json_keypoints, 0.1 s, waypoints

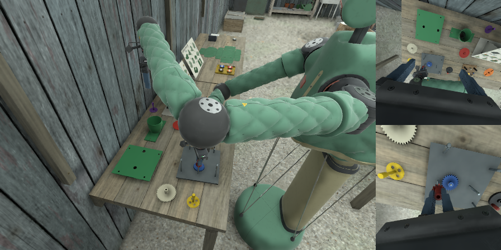R 575 234 118, 0 0 -100, 47 -88 0, 16. L 823 144 512, 0 0 -100, 0 -100 0, 110. Base. Camera 484 890 944, 17 -73 -66, -97 -24 2
{"right": {"points": [575.0, 233.3, 238.4, 566.5, 249.4, 118.4, 583.3, 217.7, 118.3]}, "left": {"points": [823.4, 143.8, 631.5, 823.2, 78.9, 511.5, 823.2, 208.9, 511.5]}, "base": [0.0, 0.0, 0.000]}

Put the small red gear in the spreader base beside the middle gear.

{"right": {"points": [575.4, 233.1, 222.4, 570.8, 242.3, 102.4, 580.1, 224.6, 102.4]}, "left": {"points": [823.4, 143.9, 631.3, 823.4, 79.1, 511.2, 823.4, 209.1, 511.4]}, "base": [0.0, 0.1, -0.001]}
